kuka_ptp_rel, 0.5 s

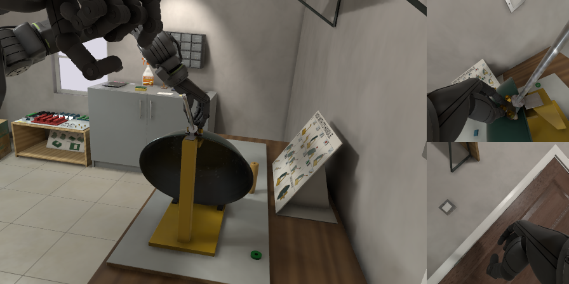R joints 84 63 -56 113 42 -65 50, 601 -279 510, 64 0 -77, 77 0 64, 11, tips 14 23 91, 14 56 92, 5 36 62, -8 34 55, -17 33 50. L joints 124 43 -125 108 72 -67 88, 563 214 313, 0 0 -100, -94 -35 0, 0, tips 10 -35 104, 21 -49 106, 3 -41 103, -10 -41 102, -24 -43 92. Torso joints 784. Base. Camera 701 -532 538, -11 94 -33, 99 15 8

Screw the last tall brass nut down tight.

R: PTP_REL {A1 0.04, A2 -0.02, A3 0.01, A4 0.10, A5 -0.03, A6 -0.12, A7 0.05}
R: GRIP(10.8)
L: PTP_REL {A1 0.05, A2 0.12, A3 -0.02, A4 0.11, A5 -0.04, A6 0.00, A7 0.00}
L: SET_thumb({thumb_x 1.2, thumb_y 1.0, thumb_z 0.6})
L: SET_index({index_x 0.8, index_y 0.7, index_z -1.3})
L: SET_little({little_x -0.1, little_y 0.9, little_z 0.0})
